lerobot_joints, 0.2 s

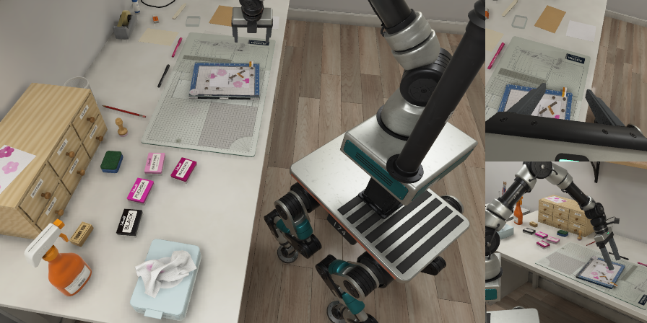R joints -30 38 -16 95 -28 33 -102, 632 84 140, 40 -30 -87, -61 -79 0, 102. Torso joints 151. Camera -300 795 900, 50 -36 -79, -58 -81 0
{"j1.pos": -29.8, "j2.pos": 38.4, "j3.pos": -15.9, "j4.pos": 95.0, "j5.pos": -27.5, "j6.pos": 33.3, "j7.pos": -102.5, "grip.pos": 80, "t1.pos": 150.9}

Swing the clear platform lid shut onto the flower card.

{"done": true}
